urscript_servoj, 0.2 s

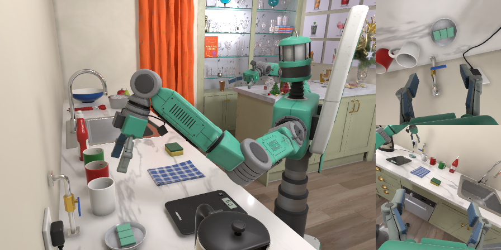R joints 141 63 75 136 119 26 4, 355 -102 1200, 36 87 -34, 93 -35 8, 116. L joints 148 87 74 71 65 110 -155, 342 840 1125, 24 31 -92, -79 61 0, 85. Torso joints 227. Base. Camera -143 1329 1432, 47 -83 -30, -87 -49 0
servoj([2.4537, 1.1056, 1.3121, 2.3718, 2.0813, 0.4485, 0.0625]) # right
rq_move(0) # right
servoj([2.5751, 1.5151, 1.2949, 1.2459, 1.1272, 1.9164, -2.6968]) # left
rq_move(67) # left
set_torso([0.227])
set_base([0.000, 0.000, 0.0000])

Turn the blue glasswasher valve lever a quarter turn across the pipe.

servoj([2.4546, 1.1034, 1.3105, 2.3711, 2.0786, 0.4473, 0.0653]) # right
servoj([2.5942, 1.5205, 1.3076, 1.2807, 1.1286, 1.9657, -2.6796]) # left
rq_move(0) # left
set_base([0.000, 0.000, 0.0005])
